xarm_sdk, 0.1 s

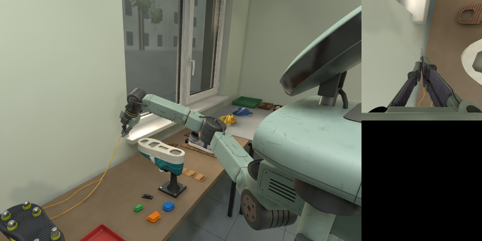R 982 17 1009, 53 1 -85, -79 -36 -49, 3. Base. Camera 59 496 1439, 68 -65 -33, -68 -73 3
arm.set_servo_cartesian([982.2, 16.7, 1008.7, -149.9, -10.6, -71.3])
arm.set_gripper_position(18)
base.move(0.0, 0.0, 0.0)

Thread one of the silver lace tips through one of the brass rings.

arm.set_servo_cartesian([982.0, 16.1, 1008.9, -149.9, -10.6, -71.4])
arm.set_gripper_position(0)
base.move(0.7, -8.6, 0.2)
